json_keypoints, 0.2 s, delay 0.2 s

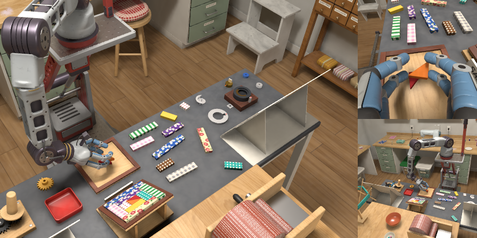R 540 -146 69, 9 82 -56, 99 -11 0, 24, tips 18 -20 146, 18 20 145, -18 26 147, -18 -25 147. Base. Camera 1393 -540 1200, -53 46 -72, 62 78 5
{"arm": {"points": [529.2, -244.2, 136.7, 518.5, -143.1, 69.2, 562.1, -148.1, 69.1], "thumb": [18.4, -20.2, 145.8], "index": [18.4, 19.7, 145.3], "middle": [-18.4, 26.5, 147.2], "ring": [-18.4, -25.1, 146.7]}, "base": [0.0, 0.0, 0.000]}

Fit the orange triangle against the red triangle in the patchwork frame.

{"arm": {"points": [554.2, -257.3, 130.0, 515.9, -163.1, 62.5, 559.3, -155.8, 62.5], "thumb": [18.4, -20.1, 145.7], "index": [18.4, 19.6, 145.2], "middle": [-18.4, 20.1, 145.4], "ring": [-18.4, -19.6, 145.2]}, "base": [0.0, -0.1, 0.000]}
